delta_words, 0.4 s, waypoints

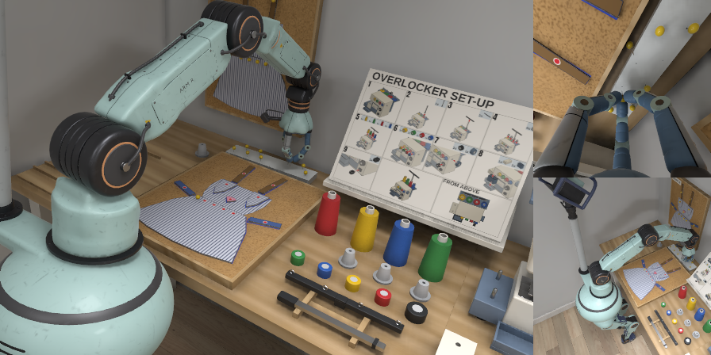R 132 623 1240, -1 100 -1, 52 1 85, 4, tips 0 -9 145, 9 6 146, -9 5 146. Base. Camera 668, 5 49 87, 100 -9 0

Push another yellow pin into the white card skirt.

R left 6 up 6 near 8 close 4t500509495i484493490m517494490 B500500500
